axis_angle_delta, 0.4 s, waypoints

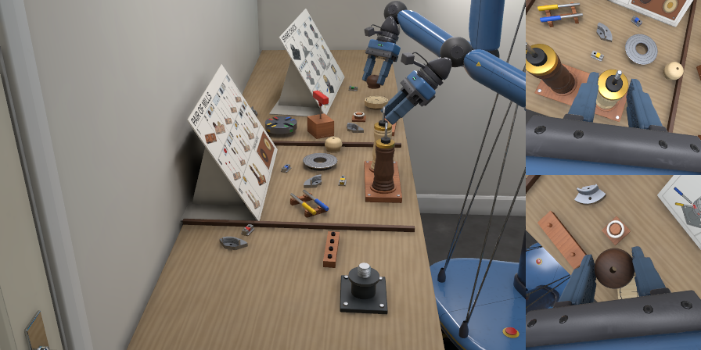R 328 -397 940, 42 26 -87, 53 -85 0, 48. L 468 27 992, 69 -14 -71, -19 -98 1, 38. Base. Camera 1161 1468 1614, -21 -87 -45, -97 25 -4

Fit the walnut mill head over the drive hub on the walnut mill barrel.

right position: 4.4 10.5 3.6; rotation: 0.04 -0.05 1.00 6.6; gripper: 3.8
left position: -4.6 6.5 -3.4; rotation: 0.00 0.00 1.00 10.0
base: 0.0 0.0 0.0
